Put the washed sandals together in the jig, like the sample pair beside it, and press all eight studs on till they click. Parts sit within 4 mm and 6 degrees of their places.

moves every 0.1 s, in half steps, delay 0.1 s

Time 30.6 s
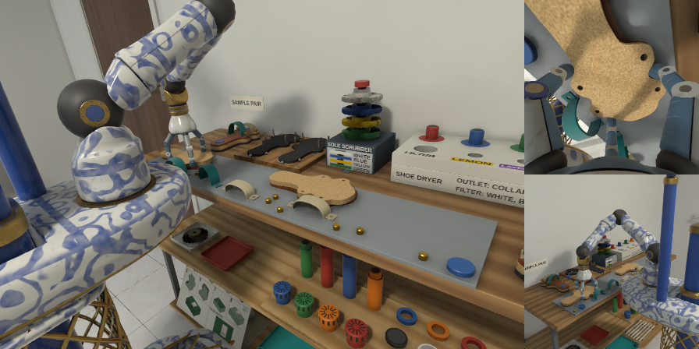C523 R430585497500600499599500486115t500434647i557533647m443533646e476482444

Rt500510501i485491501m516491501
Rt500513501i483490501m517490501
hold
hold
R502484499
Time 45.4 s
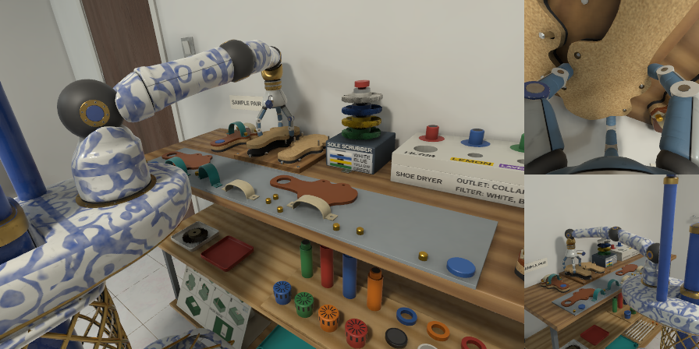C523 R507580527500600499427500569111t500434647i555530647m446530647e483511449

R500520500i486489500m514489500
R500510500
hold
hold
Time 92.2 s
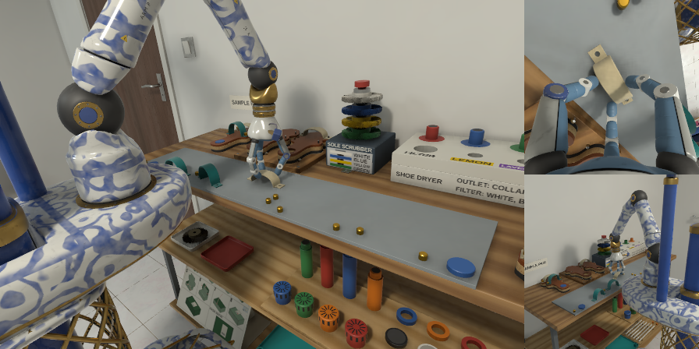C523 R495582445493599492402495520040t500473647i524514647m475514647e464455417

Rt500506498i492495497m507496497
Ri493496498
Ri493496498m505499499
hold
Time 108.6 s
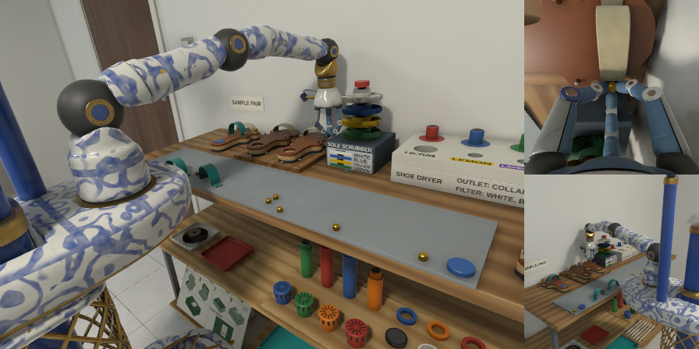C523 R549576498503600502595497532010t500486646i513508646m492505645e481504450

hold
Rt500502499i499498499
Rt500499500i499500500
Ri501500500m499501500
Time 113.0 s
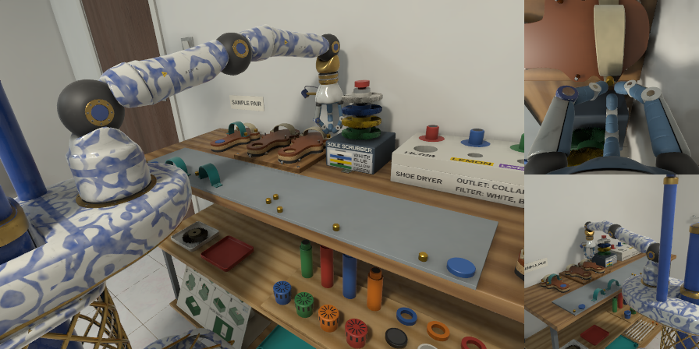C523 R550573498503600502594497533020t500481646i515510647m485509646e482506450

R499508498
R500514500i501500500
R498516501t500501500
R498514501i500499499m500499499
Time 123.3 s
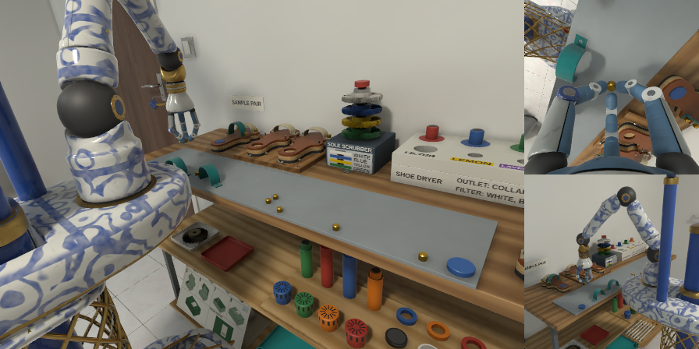C523 R437568496499600499568501574012t500485646i512508646m490506645e423449439

R608500495499518498500
R608500499499518498500
R606500506500518500500
R606500512500518500500
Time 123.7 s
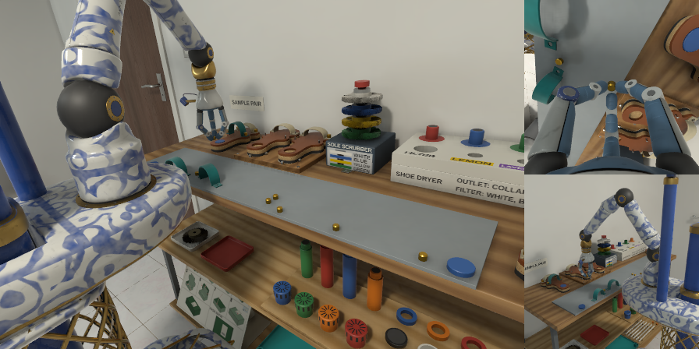C523 R461568495499600499577501563012t500485646i512508646m490506645e432452443

R605500521499516498500
R602500526501516497500
R600500533501516497500
R598500540501516497500
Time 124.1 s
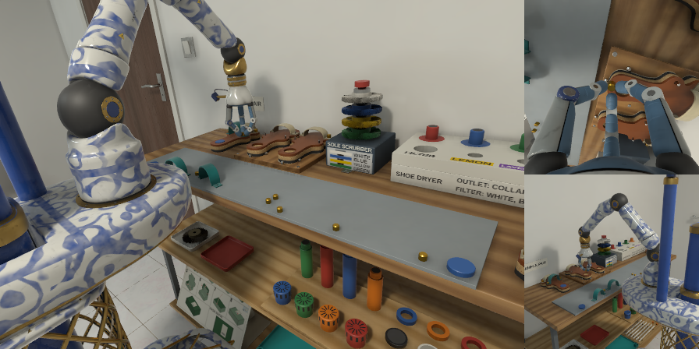C523 R484568500499600499585501553012t500485646i512508646m490506645e443461450

R596500545502516499500
R597500547502516499500
R594502546502516499500
R590506545501516497500
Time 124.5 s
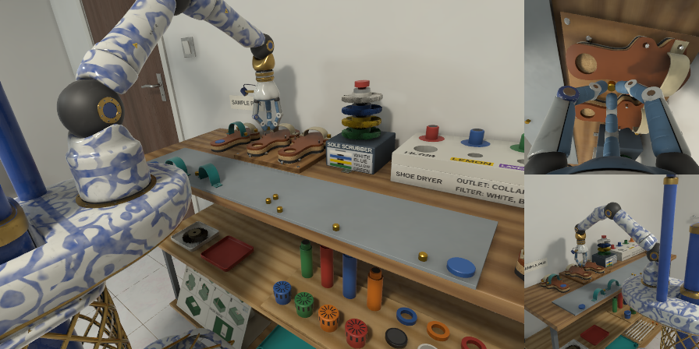C523 R505568510499600499591501542012t500485646i512508646m490506645e456477457

R582510542501514497500
R572516537502512499500
R548522524502508499500
R524524513502504499500i499496499
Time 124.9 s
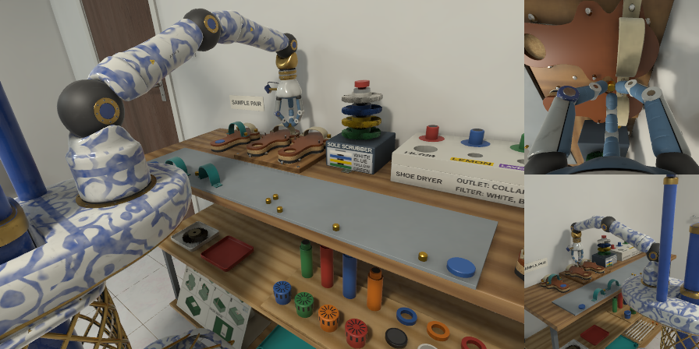C523 R522570518499600499595501533012t500485646i512508646m490506645e468499461

R509512508
R503504503
hold
hold
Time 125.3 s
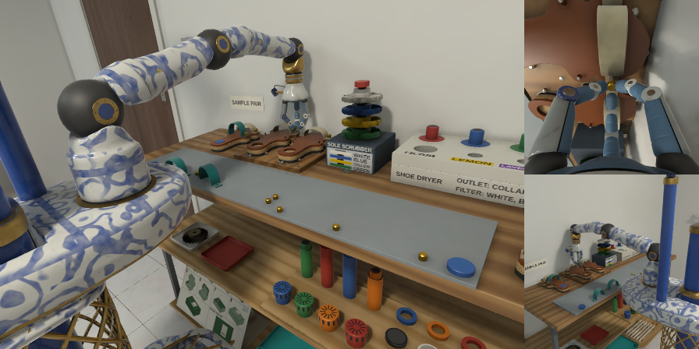C523 R524573519499600499595501532012t500485646i513507646m490506645e469502461

hold
hold
R500504500499500498500
R500510500
R500514500
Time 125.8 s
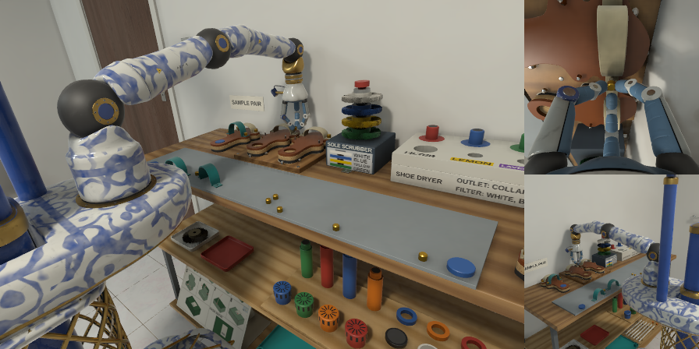C523 R524574520500600499595500532012t500485646i513507646m490506645e469502462

R502514499
R500508500i497498498
R500502500
hold
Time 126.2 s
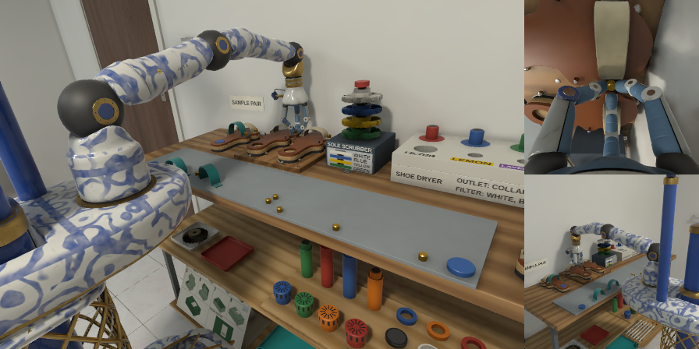C523 R524576520500600499595500532012t500485646i513507646m490506645e469503462

hold
Rt500501500i499499500
Rt500501500i500500501
Rt500499500i501500500m499501500
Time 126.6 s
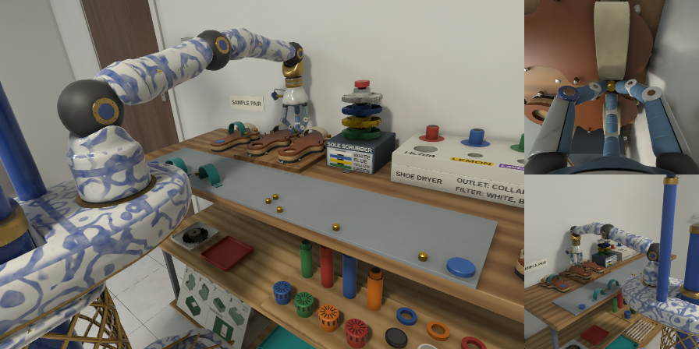C523 R524576520500600499595500532012t500484646i513508646m490506645e469503462

Rt500498499i501500499m498501500
Rt500497500i502501499m497502500
Rt500498500m498501500
Ri502501500m497501500
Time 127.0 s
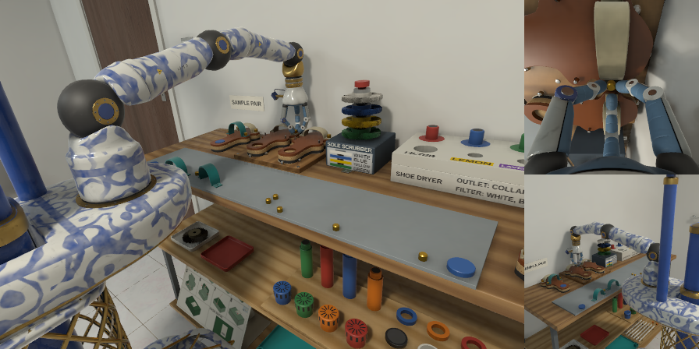C523 R524576520500600499595500532016t500482646i514509646m488507645e469503462

Rm497502501
Rm497502501
Rt500499500i501500500m497502501
Rm498501501
hold
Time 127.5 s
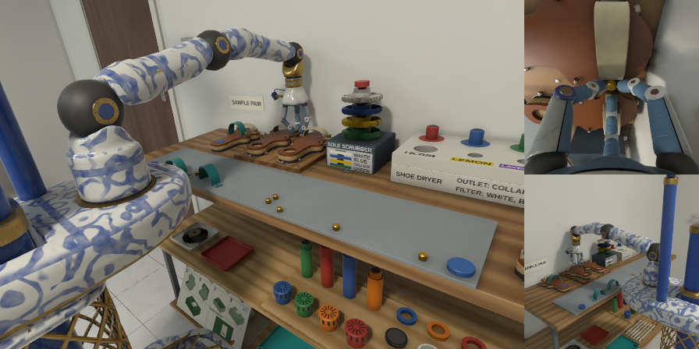C523 R524576520500600499595500532021t500480646i516509646m485509646e469503462

Rm498501501
R500494500t500504500i497498501m502498501
R500482500
R500478500t500504500i496498500m504498500
R501486502t500504500i495497500m505498500
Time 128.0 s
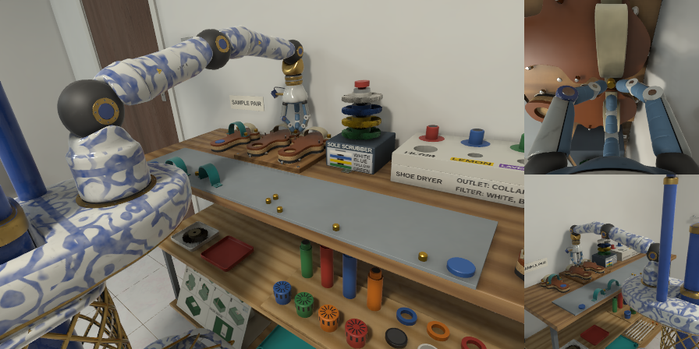C523 R524573520500600499595500532015t500484646i514508647m486508647e469502462

R504494505502500499500t500504500i495497500m505498500
R504496505t500504500i495498500m504497500
R501500504t500504501i495497500m505497500
R499508503t500504501i495497500m505497500
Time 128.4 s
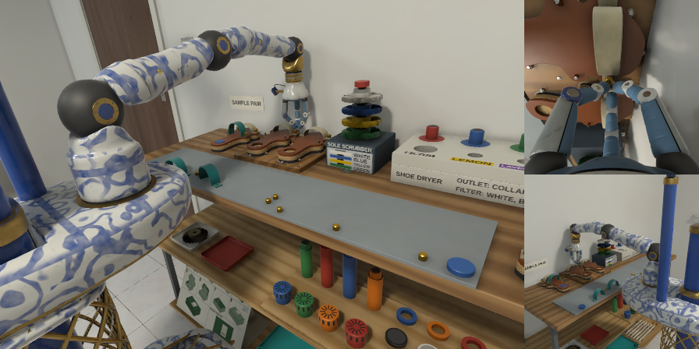C523 R525572521500600500595500532005t500489646i509505647m491505647e469503462

R498516501t500505500i495497500m505497500
R497522499t500503499i498499499m502499499
R497532499t500512494i484491490m516491490
R500542500500500500500t500524484i468481471m531481472
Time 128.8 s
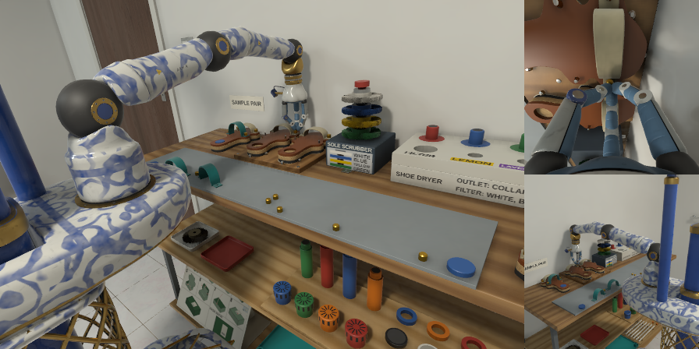C523 R524574521501600500595499532000t500494645i506504648m494504647e469503462

R502542499t500530477i461477457m539477458
R503542501t500530477i460476456m538477457
Rt500530477i460476455m539476456
R502540499i460476454m539476455
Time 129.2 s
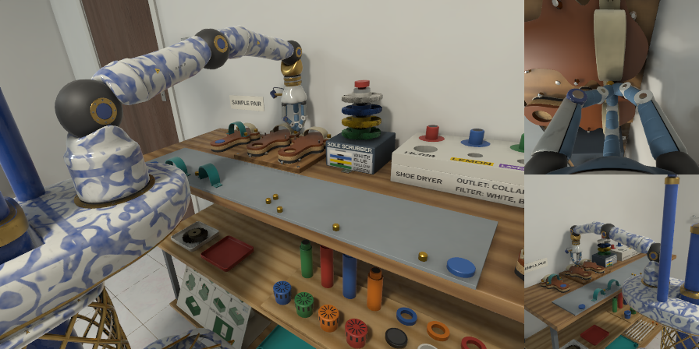C523 R524575521501600501595499532000t500497644i505504647m495504647e468503462

R504532499t500530476i459475453m540476454
R504518501t500531475i459475452m540476453
R506504500i459475450m541476451
R506492500t500532474i458475449m541475450
R504486501t500532473i458475448m541475449
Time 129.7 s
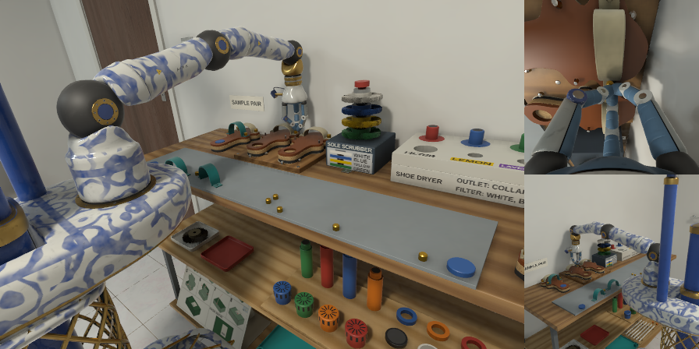C523 R525575521500600500595500532000t500497644i505504647m495505647e469504462

R502488499t500532472i458474447m541474448
R500496500t500533471i458474445m541474446
Ri457474444m542474445
Rt500534470
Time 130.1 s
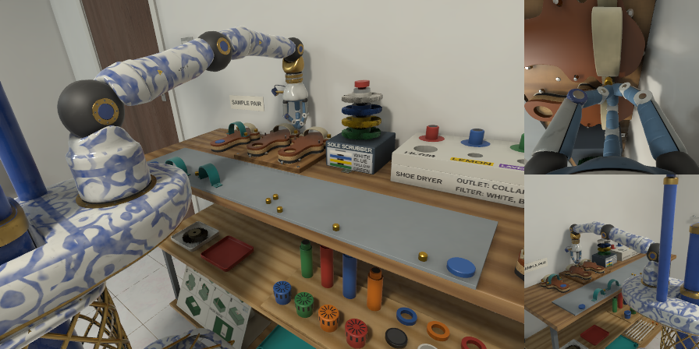C523 R525573521500600500595500532000t500497644i505504647m495504647e469504462

R499500498t500530475i460475451m539475452
R499500496t500514489i476485476m524485477
R499500496t500492500i502500496m498500496
R501500496t500483502i512507500m487506500
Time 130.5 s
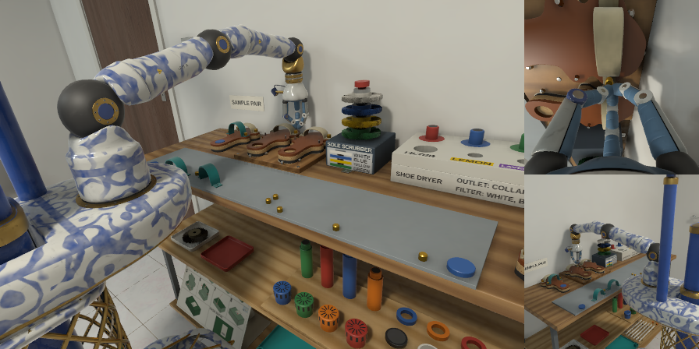C523 R525573520500600500595500532000t500495644i506504646m495504646e469503462

R501498496498500501500t500485503m488507502
R498498494
R499504496i504502501m496502501
R499512498
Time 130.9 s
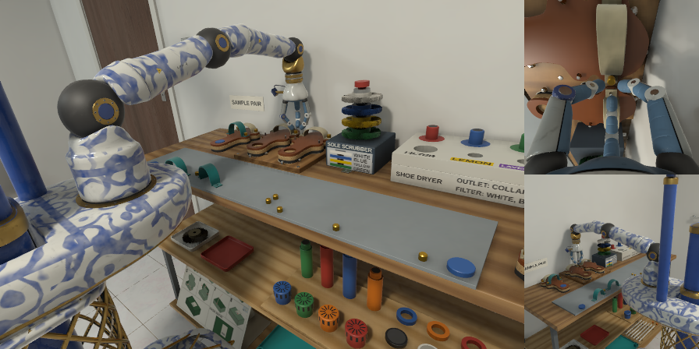C523 R525573519500600499595500532024t500480646i517511647m483510647e469502461

R500516500
R500516500t500501500i500499500
R500512500
hold
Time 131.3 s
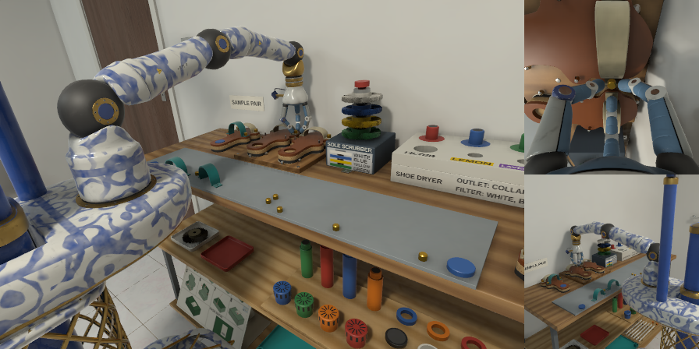C523 R525576519500600499595500532022t500480646i517510647m484509646e469503462

hold
Rm498501501
hold
Rt500504500i496498500m502499501
hold
Rt500504500i495497500m503498501
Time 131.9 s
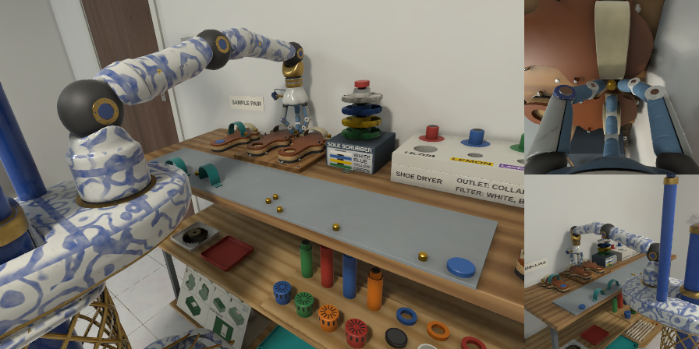C523 R525576519500600499595500532018t500482646i515509647m486508646e469503462

Rt500504501i496498500m503498501
Rt500502499i497498498m502499499
Ri497498497
R500500500
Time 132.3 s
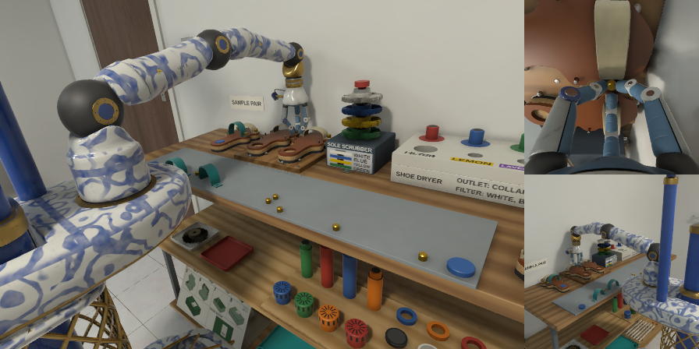C523 R525576519500600499595500532012t500485646i513508646m489506646e469503462

R498498501t500503499i496497499m502499499
R496494499i497497499
R497488499
R498488501
R500494500i497498499
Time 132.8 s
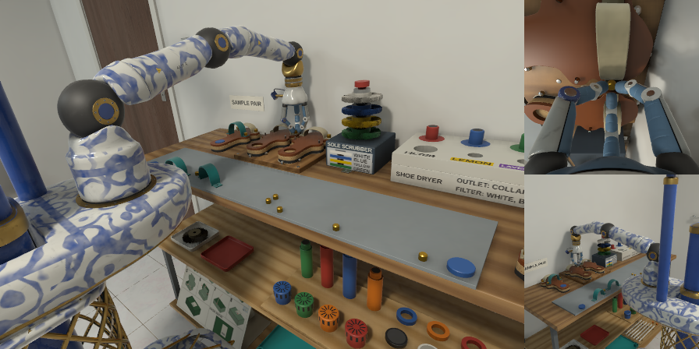C523 R524575519500600499595500532008t500487646i511506646m491505645e468501462

hold
Rt500501500
hold
R499494496t500499500i500500499m499500500
R495482491t500496500i503502500m496502501
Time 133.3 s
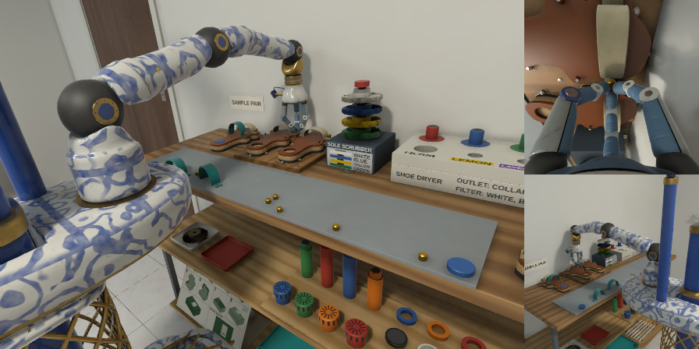C523 R524574519500600499595500532006t500488646i510505646m491505645e468501461

R486476477500498500500t500492501i508505501m492505502
R473480452500494500500t500492501i509505502m491505502
R460488427500492500500e455390473
R452494411500492500500
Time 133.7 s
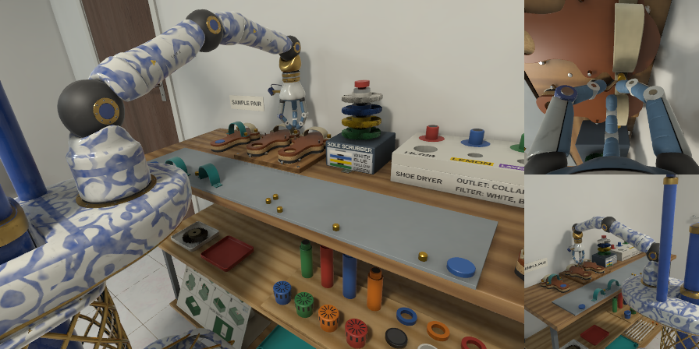C523 R521571514500600500594500534020t500481646i516509646m485509646e464488459

R448502404498492501500
R450506403498490501500
R454506402498490501500
R457506400496492501500
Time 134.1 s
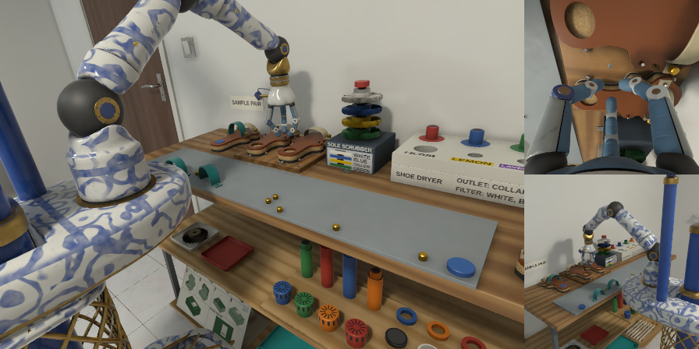C523 R509571491501600501591499541027t500479647i518510647m481511647e453463447

R463506398497492503500
R471506396499490503500
R476506394498490501500
R482506392498490501500
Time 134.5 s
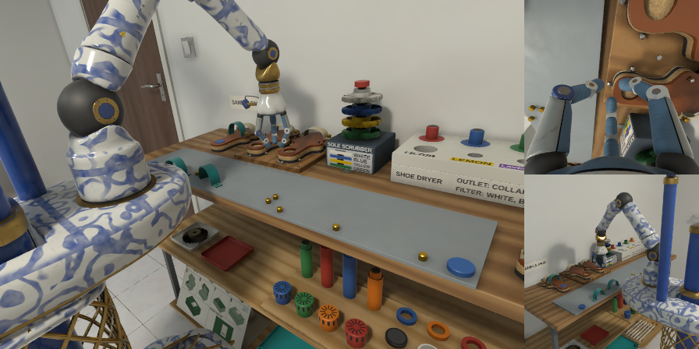C523 R502572468501600501588499547027t500479647i519510647m481511647e450454435

R490506391498490501500
R499506392498490501500
R506506394496490501500
R514506394496490501500
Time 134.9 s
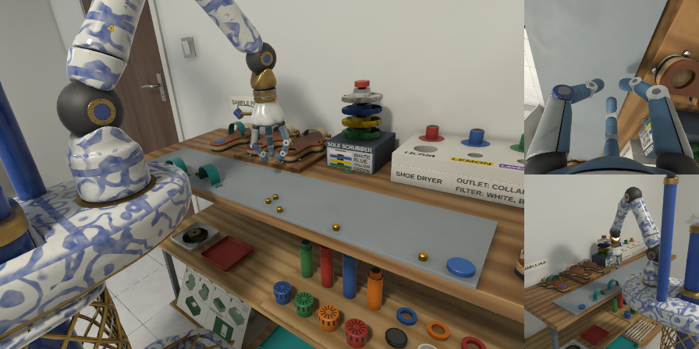C523 R500574445501600501584499554027t500479647i519510647m481511647e451449423

R523506395498492501500
R533506398500492500500
R540504402498492501500
R547504403498492501500
